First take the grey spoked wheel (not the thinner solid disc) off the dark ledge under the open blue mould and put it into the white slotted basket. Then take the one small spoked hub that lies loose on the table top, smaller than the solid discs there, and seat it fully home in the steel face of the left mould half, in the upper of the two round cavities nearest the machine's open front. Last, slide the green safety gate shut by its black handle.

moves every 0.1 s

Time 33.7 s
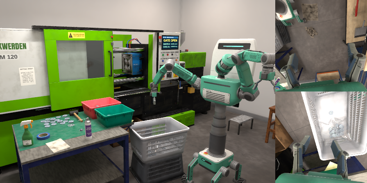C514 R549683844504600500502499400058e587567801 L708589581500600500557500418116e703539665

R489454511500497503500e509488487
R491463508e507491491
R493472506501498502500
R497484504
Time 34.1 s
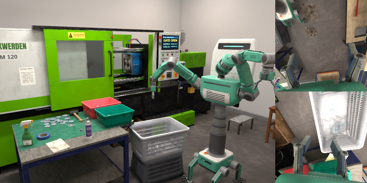C514 R545669847501600500505500400055e590562798 L708589581500600500557500418116e703539665

hold
hold
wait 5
R502497498
hold
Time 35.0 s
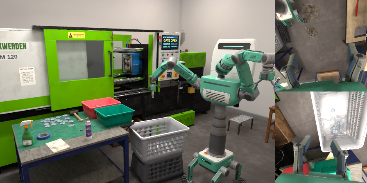C514 R544667848500600500505500400055e591562798 L708589581500600500557500418116e703539665

hold
hold
hold
B503499496
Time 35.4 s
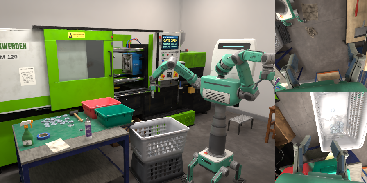C514 R544667847500600500505500400055e591562798 L708589581500600500557500418116e703539665

B515497483
R501499500 B531494466
B543490452
B547488447
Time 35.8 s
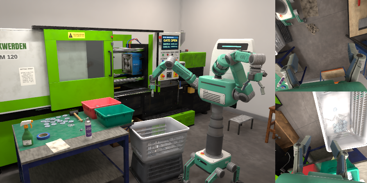C514 R544666858500600501495501400055e586562803 L679590576500600501548501412116e687539662

B543489452
B531493466
B514498484
B506500496
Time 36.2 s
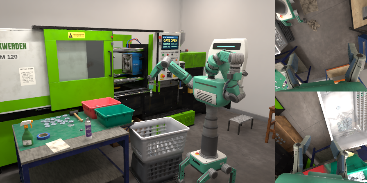C514 R542668869501600500487500401055e579562811 L653589577501600500541499409116e665539660

B509501500
B519501500
B528501500
B536500500
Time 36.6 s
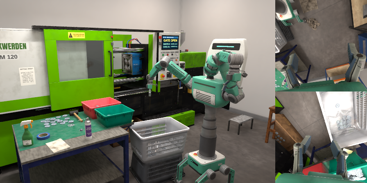C514 R536667864500600500487500401055e574561807 L647589571500600500541500409116e659539656

B543499500
B549499500
B555499500
B561500499
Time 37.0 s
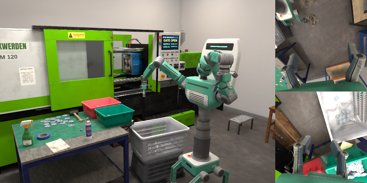C514 R517667856500600500487500401055e555562800 L628589564500600500541500409116e641539649

B565500499
B569501499
B572500500
B575500499
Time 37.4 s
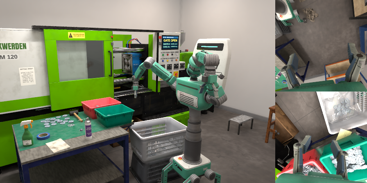C514 R491667844500600500487500401055e530562788 L601589552500600500541500409116e616539637

B575500499
B575500499
B575500499
B574500499
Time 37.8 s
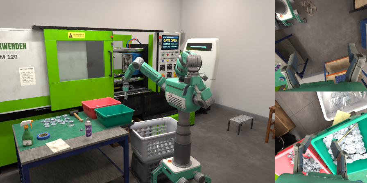C514 R463667832500600500486500401055e502562776 L572589540500600500540500408116e587539625

B571500499
B568500500
B564500500
B559500499
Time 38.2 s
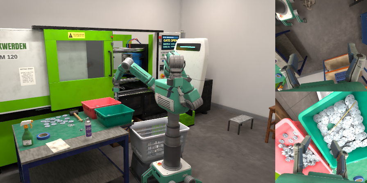C514 R437667821500600500486500401055e476562765 L546589529500600500540500408116e561539614

B553500499
B547500500
B541500500
B533500499
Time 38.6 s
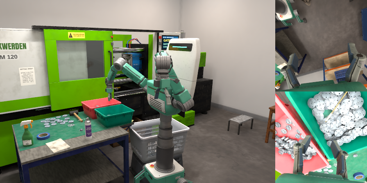C514 R420667814500600500486500401055e458562757 L529589521500600500540500408116e542539606

B526500499
B518500500
B510500500
B506501501
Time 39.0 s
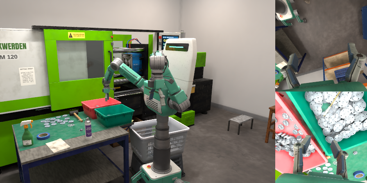C514 R414667812501600500486500401055e450562754 L522589518500600500540500408116e535539602

B511504503
B524508507
B537512510
B549516513
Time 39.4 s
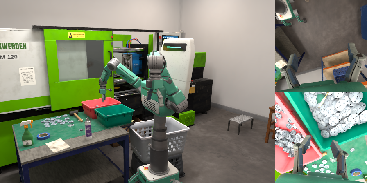C514 R403667801500600500488500401055e442561746 L517589511500600500542500409116e529539595

B557519514
B561520516
B562520516
B560520516
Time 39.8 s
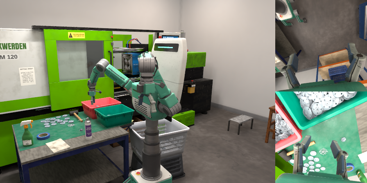C514 R378667776500600500492500400055e420561723 L506589490500600500546500411116e514539577

B555518515
B547515513
B536511510
B523507506
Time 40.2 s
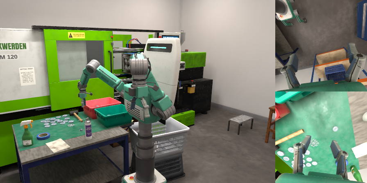C514 R360667757501600501496501400055e403562705 L498590476500600501549500413116e502539562

B510503503
hold
hold
hold
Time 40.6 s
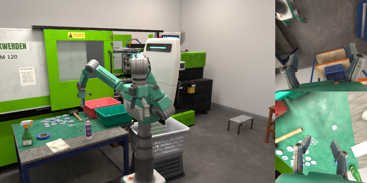C514 R360667756500600500496500400055e401562702 L498589476500600500549500413116e501539560

hold
hold
hold
hold
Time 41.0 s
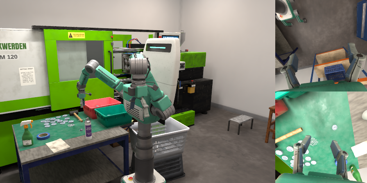C514 R360667756500600500496500400055e401562702 L497589476500600500549500413116e501539560

R501506494
R500515488500499500500
R500524483500498500500
R499528480500498500500e491512496
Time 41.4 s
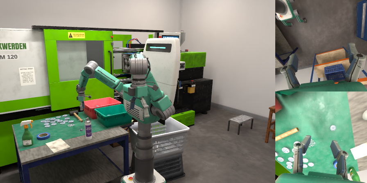C514 R359675751500600500498500400055e399564701 L497589476500600500549500413116e501539560

R499534476500498500500e490515496
R499538474500498501500e488518495
R499540472500497501500e487521494
R498540472e487522495
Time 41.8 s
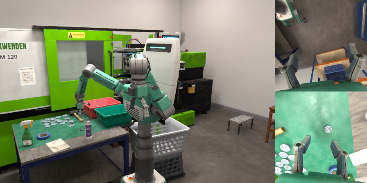C514 R358689742500600500501500400055e394571699 L497589476500600500549500413116e501539560

R498540474500498500500e486525496
R499540478500498500500
R500538485
R501534491500499501500
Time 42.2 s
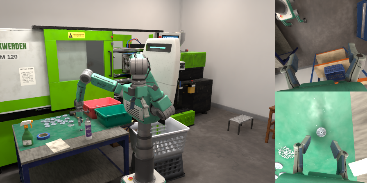C514 R357708733501600501503500400055e389582698 L497589476500600500549500413116e501539560

R501527496
R501520499e494516508
R501510500
hold
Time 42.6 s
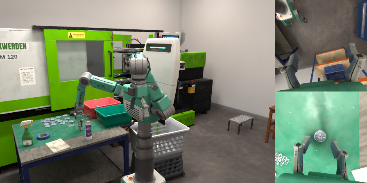C514 R357716732500600500504500400055e386588701 L497589476500600500549500413116e501539560

hold
hold
hold
hold
R501506500499500500495
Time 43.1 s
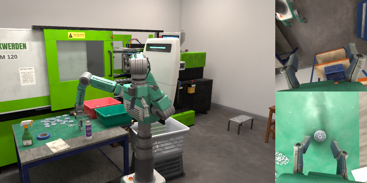C514 R357716732500600500504500400055e386588701 L497589476500600500549500413116e501539560

R501513499499500500493
R502516499
R501514499
R501509499
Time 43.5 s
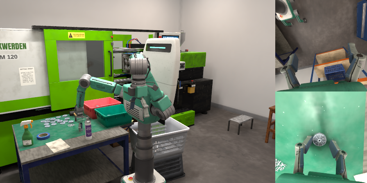C514 R357722732500600500504500400048e385593702 L497589476500600500549500413116e501539560

R502506499
hold
hold
hold
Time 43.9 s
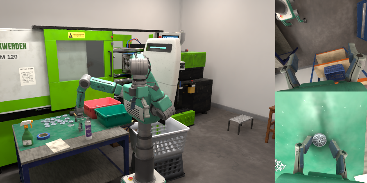C514 R357722732500600500504500400049e384594702 L498589475500600500549500413116e501539560

hold
R502500500
R502494500
R504493503e502494504
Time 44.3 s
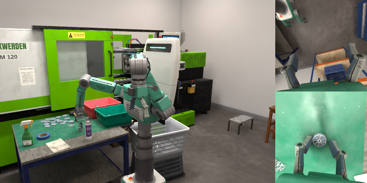C514 R357722732500600500504500400048e385593702 L497589476500600500549500413116e501539560

R506494505e502494506
Re500499504
hold
hold
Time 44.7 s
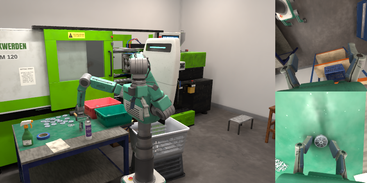C514 R358721733500600499504499400048e385592704 L497589476500600500549500413116e501538560

R501497500500500500479
hold
hold
R501498499501500500500
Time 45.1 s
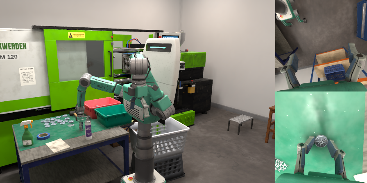C514 R358721733500600499504499400035e385591704 L497589476500600500549500413116e501538560

hold
hold
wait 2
R502498500500500500490
hold
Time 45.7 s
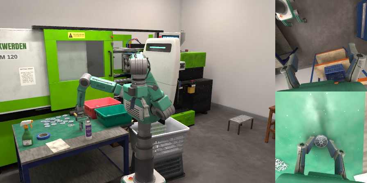C514 R358721733500600500504500400035e385592703 L497589476500600500549500413116e501538560

R501498500
hold
hold
R501487500
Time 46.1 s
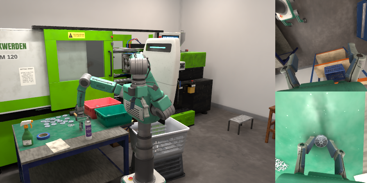C514 R358721733500600500504500400035e385592703 L497589476500600500549500413116e501538560

R501474500
R501460499
R502453499e513468487
R502446499500500500500
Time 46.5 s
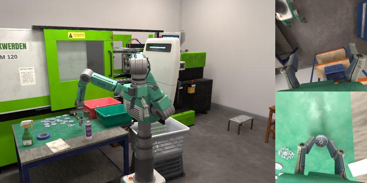C514 R358705733500600500504500400035e389581699 L497589476500600500549500413116e501538560

R502443500
R501441499499500500500e520466480
R500441498e522467484
R501441495497500501500
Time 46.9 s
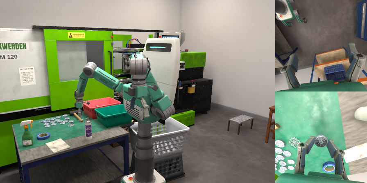C514 R358684733499600499504499400035e398566693 L497589476500600500549500413116e501538560

R501441492495501503500
R501442487492502504500e530467497
R500444483489503506500e532468504
R500448478486503507500e533469510
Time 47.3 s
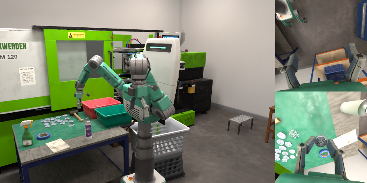C514 R358658727491599487501487401035e411551691 L497589476500600500549500413116e501539560

R501453475484503508500e533472515
R501460473483503509500
R500466472482504510500e525482513
R500469473482504509500e519488504
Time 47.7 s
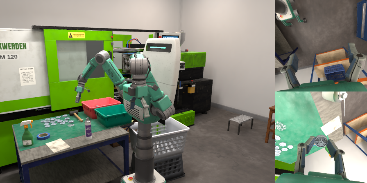C514 R358642716478591465499464407035e424541697 L498589476500600500549500413116e501539560

R500469473483504509500e514491495
R500469473483503509500e512494491
R500469473483504510500e510495489
R500470473482504510500e509497487 L502499500
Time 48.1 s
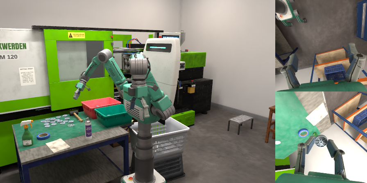C514 R357630704464576446501442418035e430537694 L497589476500600500549500413116e500539560

R501469473482504510500e507498485
R501469474483503510500e506499482
R501469474483503510500e504500481
R500469473482504509500e503502479
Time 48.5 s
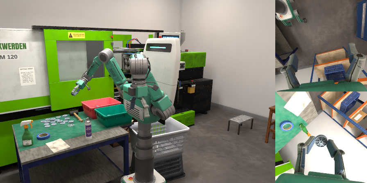C514 R357618693451555432506425434035e434536686 L498589476500600500549500413116e501538560

R500469474482504509500e504503479
R501469474483503510500e506502482
R501469474483503510500e506501483
R501468474482504510500e509499488
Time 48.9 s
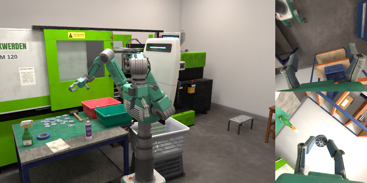C514 R357606683442530425514412454035e436537678 L498589476500600500549500413116e501539560

R501469475483504509500e511496495
R501471477484503509500e512495500
R501475480486503508500
R501480484489502506500
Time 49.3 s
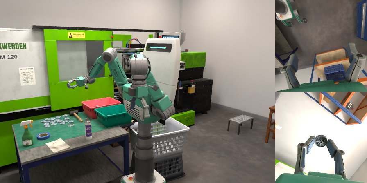C514 R357595673436507424523407472035e442535677 L498589476500600500549500413116e501539560

R501484488492502505500
R501491494495501503500
hold
hold
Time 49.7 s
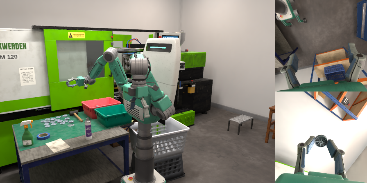C514 R357592671435500424526406478035e444534677 L498589476500600500549500413116e501539560

hold
hold
hold
R501499502
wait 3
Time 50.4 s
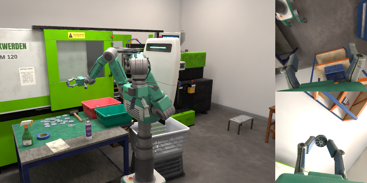C514 R357592671435500424526406477035e443534677 L498589476500600500549500413116e501539560

B497499499
B488497497
B475493495
B462490492
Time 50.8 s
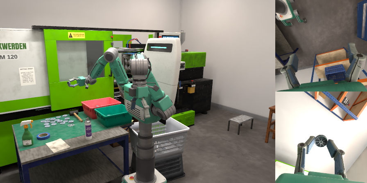C514 R360592674434500425526406477035e447534681 L499590478500600501548501413116e503539564

B451487490
R501499506 B442485488
B437484486
B436484486
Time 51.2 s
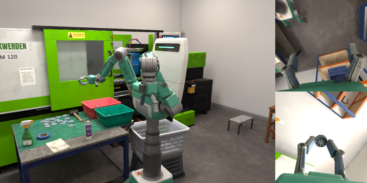C514 R378592697432500427525406476035e465534700 L511589496500600500546500411116e518538581

B438485486
B442486487
B450488489
B460490492
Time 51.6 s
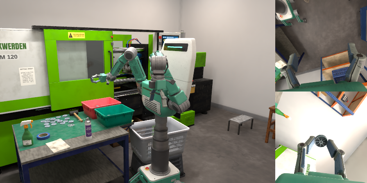C514 R399592719429500430524406476035e486534718 L524589513500600500542500409116e534539597

B473493494
B486496496
B495499499
B495500500
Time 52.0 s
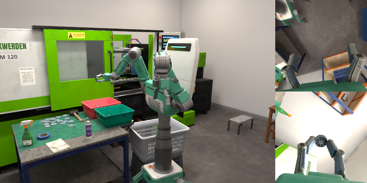C514 R405592726428500430524406475035e492534723 L528589519500600500541500409116e539539602

B489500500
B483500500
B477500500
B471500499
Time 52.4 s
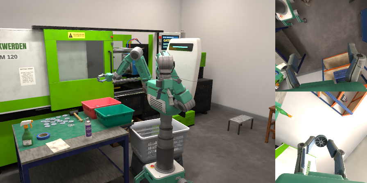C514 R411592728428500430524406475035e498534726 L534589520500600500541500409116e545538604

B465499499
B461500499
B456500499
B451500499
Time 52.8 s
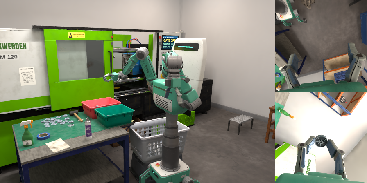C514 R425592735428500431524406475035e513534733 L548589527500600500541500409116e559538611

B446500499
B442500499
B439500499
B435500499
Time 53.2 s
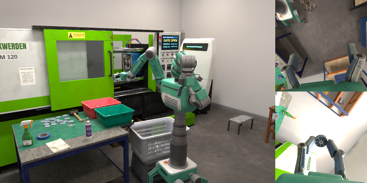C514 R447592745428500431524406475035e534534743 L569589537500600500541500409116e580538621

B432500499
B430500499
B427500499
B425501498
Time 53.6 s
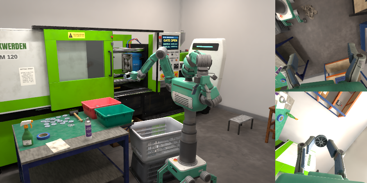C514 R473592757428500431524406475035e560534754 L595589548500600500540500408116e606539632

B423500498
B423500498
B422500499
B421500499
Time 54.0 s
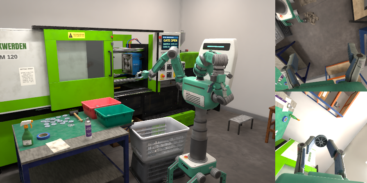C514 R503592770427500432524406475035e590534767 L623589561500600500540500408116e635539645

B421500499
B422500498
B423500498
B425500499
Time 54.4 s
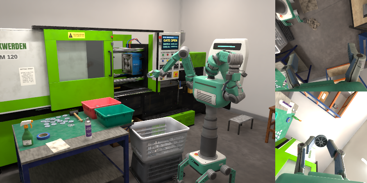C514 R533592784427500432524406475035e620534781 L652589574500600500539500408116e664539658

B427500499
B429501499
B431500498
B434500498
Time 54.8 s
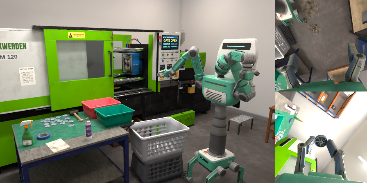C514 R560592796427500432523406475035e647534792 L679589586500600500539500408116e691539670

B438500499
B441500499
B445500499
B450500499
